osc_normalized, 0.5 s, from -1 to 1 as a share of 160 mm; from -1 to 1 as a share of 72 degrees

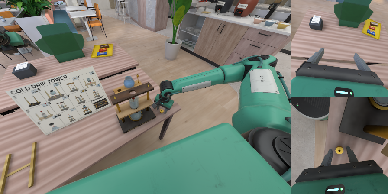R 434 -253 785, 0 0 -100, 81 59 -1, 47. L 836 416 1123, 72 12 -69, 16 -99 -1, 101. Base. Camera 128 -25 1361, 61 -21 -77, -33 -94 0

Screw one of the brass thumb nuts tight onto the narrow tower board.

[0.000, -0.002, -0.051, -0.003, -0.005, -0.002, 0.15, 0.000, 0.000, 0.000, 0.000, 0.000, 0.000, -0.83, 0.000, 0.000, 0.000]
